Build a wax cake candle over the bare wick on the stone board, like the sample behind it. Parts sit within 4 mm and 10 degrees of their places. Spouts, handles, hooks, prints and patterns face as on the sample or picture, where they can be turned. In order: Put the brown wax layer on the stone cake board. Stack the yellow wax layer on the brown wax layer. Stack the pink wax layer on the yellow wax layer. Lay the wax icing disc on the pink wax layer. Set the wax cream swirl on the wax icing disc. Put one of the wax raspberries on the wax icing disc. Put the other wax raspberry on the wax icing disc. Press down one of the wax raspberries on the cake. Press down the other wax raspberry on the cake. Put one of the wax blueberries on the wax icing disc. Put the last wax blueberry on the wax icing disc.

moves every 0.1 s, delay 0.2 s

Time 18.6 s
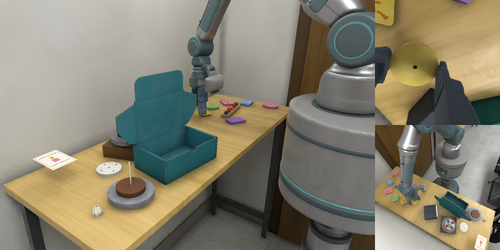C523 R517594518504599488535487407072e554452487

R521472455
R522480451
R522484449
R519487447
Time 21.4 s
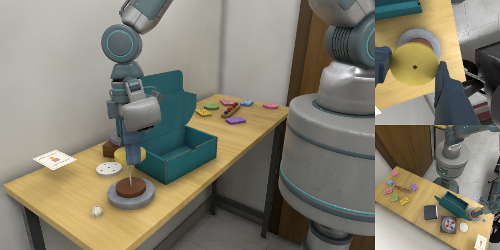C523 R471584391504599488535487407072e534451415

hold
R502501501
R502503501
R502506501
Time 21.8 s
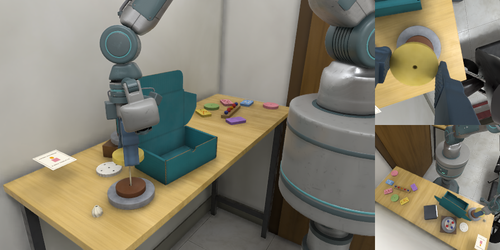C523 R471584391504599488535487407072e534451415

R501507500
R501511500
R501516500
R501522500
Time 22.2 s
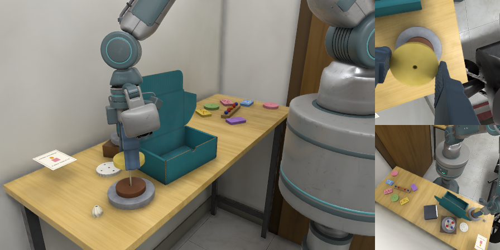C523 R471588392504599488534487407072e532453415

R501526500
R501524500
R502520500
R501512500
